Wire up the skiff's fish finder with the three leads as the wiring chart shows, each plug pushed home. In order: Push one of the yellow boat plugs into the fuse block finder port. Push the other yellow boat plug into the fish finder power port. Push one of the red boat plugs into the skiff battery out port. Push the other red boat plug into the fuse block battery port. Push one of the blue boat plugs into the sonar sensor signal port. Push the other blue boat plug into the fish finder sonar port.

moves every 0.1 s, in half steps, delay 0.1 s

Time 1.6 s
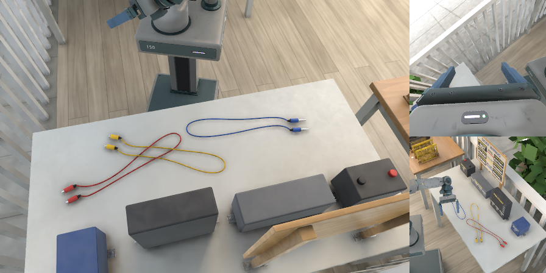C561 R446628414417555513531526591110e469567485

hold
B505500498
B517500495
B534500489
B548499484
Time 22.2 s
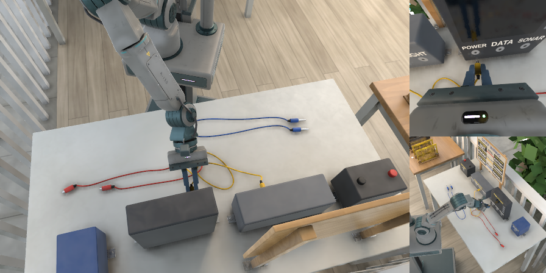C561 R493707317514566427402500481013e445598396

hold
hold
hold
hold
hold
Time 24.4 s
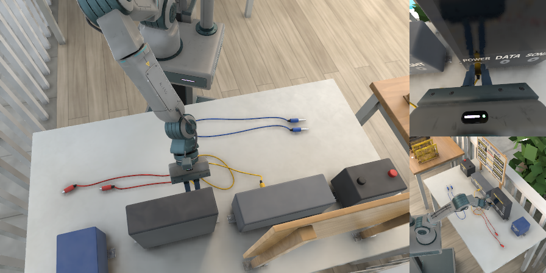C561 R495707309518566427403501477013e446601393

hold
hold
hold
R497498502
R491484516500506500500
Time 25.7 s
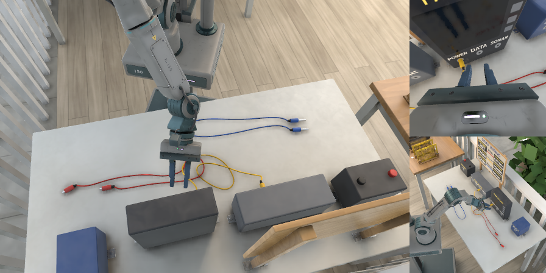C561 R482698320491565425401501513028e452589403

R443502509498542501500
R443502509499542503500e503506491
R443502509499542503500
R443502509498542501500
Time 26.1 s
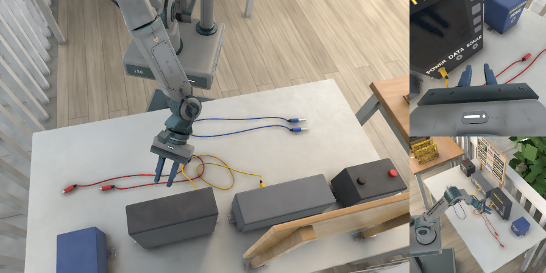C561 R470698322469564430409501541028e454590403

R443502512498542501500
R443502512498542501500
R443502512501542502500
R447504511501542502500
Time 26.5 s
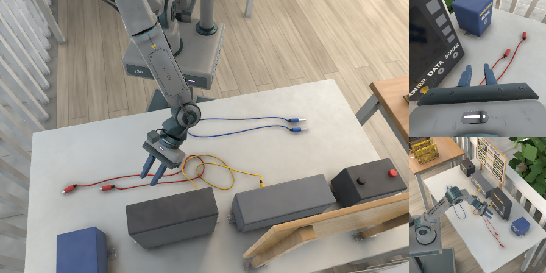C561 R459698324450564442425501566028e455592400

R448508513499540503500
R450512512498540501500
R452516511498542501500
R456520510500540500500
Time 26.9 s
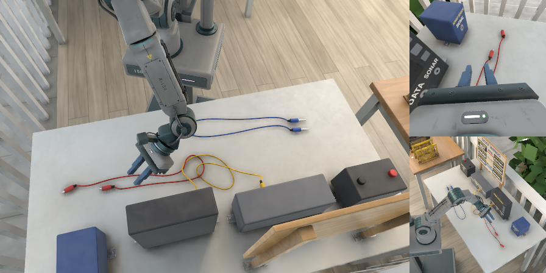C561 R448700326435563458446500584028e455595397

R462524508501536502500
R471526507501530502500
R482526505500524500500e494534473
R488522503498518501500
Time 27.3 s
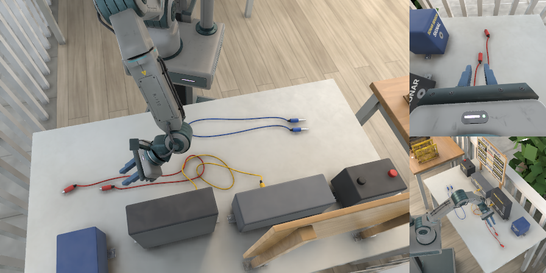C561 R440704328426563476469500595028e454601391

R491516501500512500500
R496510501500506500500
hold
hold
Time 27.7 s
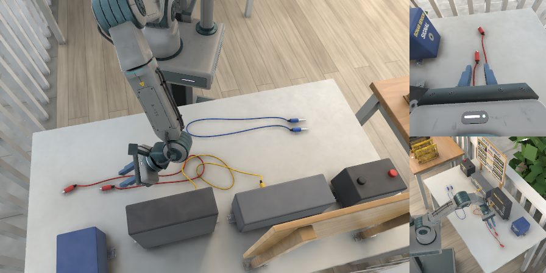C561 R439708328424563483479500598028e453606388

hold
hold
R481508493
R462518490
R448526487
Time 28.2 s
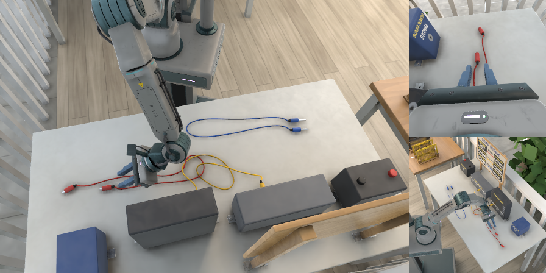C561 R436709327424563483479500598028e453606388

R451528487
R459526489
R469522494
R481516496
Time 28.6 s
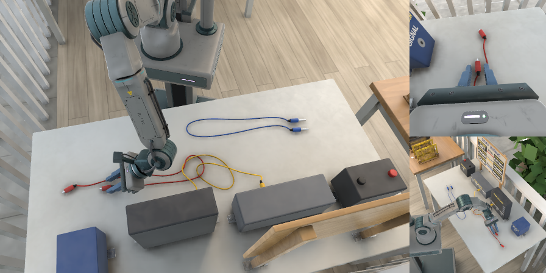C561 R427714325424563483479500598028e449610386

R486510497500500500500
R492506498
hold
hold
